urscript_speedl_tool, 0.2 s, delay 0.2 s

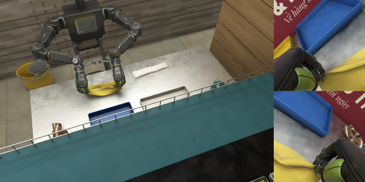R -372 1227 1024, 0 100 -2, 22 -3 -97, 0, tips 15 45 122, 22 55 125, 5 54 124, -13 50 122, -28 52 109. L -162 1226 1074, 0 100 -1, -22 1 97, 0, tips 16 -48 122, 20 -59 126, 4 -55 124, -13 -52 122, -28 -54 109. Base. Camera 2164, -2 77 64, 100 2 0

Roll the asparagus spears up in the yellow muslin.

speedl(in_tool([-0.001, -0.063, -0.036, -0.08, 0.01, -0.01]), a=5) # right
rq_move(254) # right
set_thumb([0.000, 0.000, 0.000]) # right
set_index([0.000, 0.000, 0.000]) # right
set_middle([0.000, 0.000, 0.000]) # right
set_ring([0.000, 0.000, 0.000]) # right
set_little([0.000, 0.000, 0.000]) # right
speedl(in_tool([0.002, 0.063, -0.037, 0.11, 0.00, -0.04]), a=5) # left
rq_move(255) # left
set_thumb([0.000, 0.000, 0.000]) # left
set_index([0.000, 0.000, 0.000]) # left
set_middle([0.000, 0.000, 0.000]) # left
set_ring([0.000, 0.000, 0.000]) # left
set_little([0.000, 0.000, 0.000]) # left
set_base([0.000, 0.000, 0.00])
